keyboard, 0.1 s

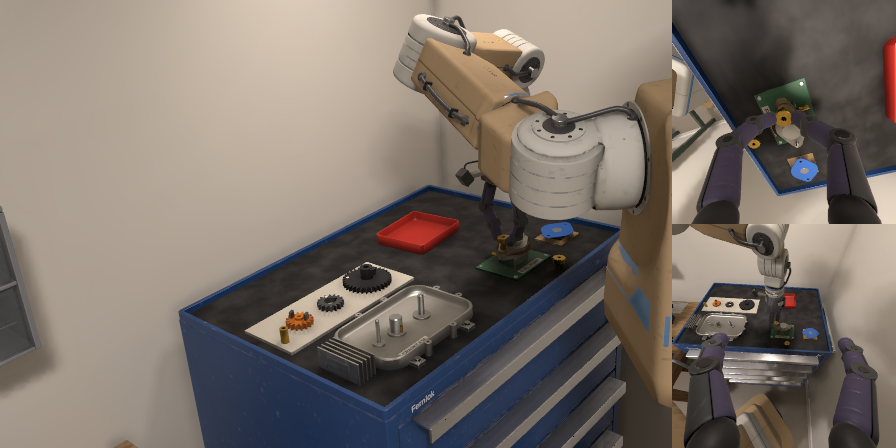R 437 309 1078, -64 50 59, 68 0 74, 126, tips 0 -74 146, 0 74 147. L 229 569 1229, 0 100 1, -48 -1 88, 14, tips 0 15 146, 0 -15 146. Base. Camera 634, -4 39 92, 100 10 0

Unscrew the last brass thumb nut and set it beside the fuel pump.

L> a1 q12 x14
